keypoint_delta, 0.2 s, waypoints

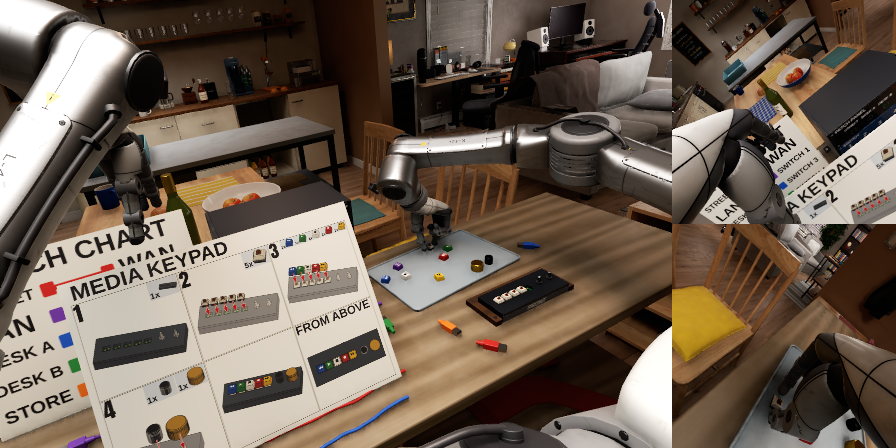R 171 493 857, 0 100 0, 82 0 58, 9, tips 16 32 134, 17 68 136, 7 47 80, -11 43 71. L -277 184 476, 0 100 0, 35 0 -94, 104, tips 9 10 133, 25 -112 135, 7 -113 135, -11 -113 131. Base. Camera 516, -5 43 90, 99 13 0

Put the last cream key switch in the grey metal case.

R500502499505501504496501498t500503500i500494500m500500500r500500500 L501500499499499501499499501 B500500500
